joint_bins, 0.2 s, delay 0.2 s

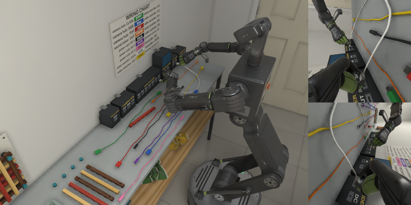R joints 54 64 -64 69 136 -41 -138, 606 -405 905, 79 -2 -61, 1 100 -1, 4, tips 15 34 124, 16 61 125, 7 45 62, -10 44 56, -22 42 51. L joints 66 7 -83 72 36 -31 -28, 610 -136 902, 77 -5 -64, 5 100 -1, 5, tips 15 -32 124, 16 -59 126, 7 -45 63, -10 -43 56, -22 -42 51. Torso joints 430. Base. Camera -134 1199 1911, 41 -67 -62, -86 -51 -1

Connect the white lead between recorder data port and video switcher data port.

135 119 124 114 122 118 131 0 128 128 128 128 128 128 128 128 128 128 128 128 128 128 128 137 125 117 114 158 135 108 0 128 128 128 128 128 128 128 128 128 128 128 128 128 128 128 128 128 128 128
